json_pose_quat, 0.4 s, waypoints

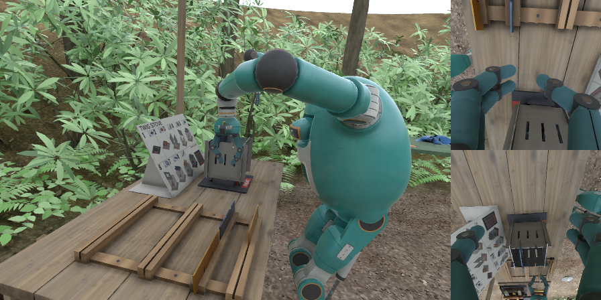R 383 -376 341, 4 20 -98, -99 17 0, 110, tips 0 -64 146, 12 64 147, -12 63 147. L 424 159 180, -8 2 -100, 98 -16 -8, 26, tips 0 22 145, 12 -21 147, -12 -21 146. Base. Camera 374 1049 448, 6 -96 -25, -99 -8 6
{"right": {"position": [0.383, -0.376, 0.341], "rotation": [0.080, -0.642, 0.760, 0.067], "gripper": 0.110, "thumb": [0.000, -0.064, 0.146], "index": [0.012, 0.064, 0.147], "middle": [-0.012, 0.063, 0.147]}, "left": {"position": [0.424, 0.159, 0.180], "rotation": [0.032, -0.762, -0.646, 0.023], "gripper": 0.026, "thumb": [0.000, 0.022, 0.145], "index": [0.012, -0.021, 0.147], "middle": [-0.012, -0.021, 0.146]}, "base": [0.000, 0.000, 0.000]}

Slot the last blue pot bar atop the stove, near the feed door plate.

{"right": {"position": [0.383, -0.376, 0.342]}, "left": {"position": [0.401, 0.300, 0.099], "rotation": [0.032, -0.765, -0.642, 0.024]}}
